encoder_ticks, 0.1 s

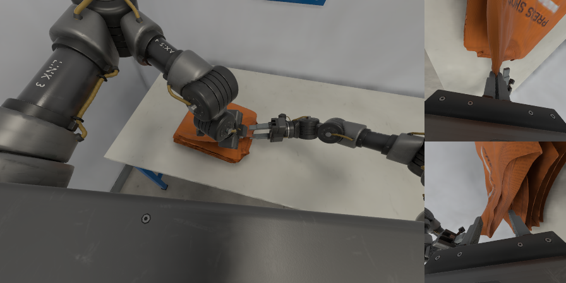R joints 62 51 -96 97 -10 37 -40, 479 -132 120, -2 97 -24, 1 -24 -97, 57. L joints 101 -1 -104 127 -65 -34 114, 412 -68 199, 40 -42 -82, 88 -8 47, 3. Torso joints 767. Base. Head 5 60. Camera 117 6 646, 50 4 -87, 9 -100 0
2748,2624,951,3150,1935,2467,1593,57,3200,2036,863,3495,1310,1658,3341,3,767,0,0,2048,2105,2730

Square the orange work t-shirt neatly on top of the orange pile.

2747,2617,954,3152,1934,2457,1596,57,3199,2037,863,3495,1310,1658,3341,5,767,0,0,2048,2104,2730
